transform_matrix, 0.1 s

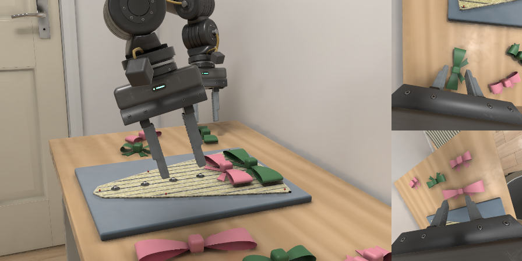R 456 -274 893, 27 -17 -95, -96 -1 -27, 40. L 597 240 811, 1 -35 -94, -100 -3 0, 40. Camera 369 -842 1114, 18 94 -29, 98 -18 1
right matrix: -0.032 -0.963 0.268 0.456 -0.986 -0.014 -0.168 -0.274 0.165 -0.269 -0.949 0.893; gripper: 0.040
left matrix: 0.030 -0.999 0.009 0.597 -0.937 -0.032 -0.349 0.240 0.349 0.002 -0.937 0.811; gripper: 0.040

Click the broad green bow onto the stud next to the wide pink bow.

right matrix: -0.032 -0.963 0.267 0.456 -0.986 -0.014 -0.168 -0.274 0.166 -0.268 -0.949 0.893
left matrix: 0.030 -0.999 0.010 0.597 -0.938 -0.032 -0.345 0.240 0.346 0.001 -0.938 0.806
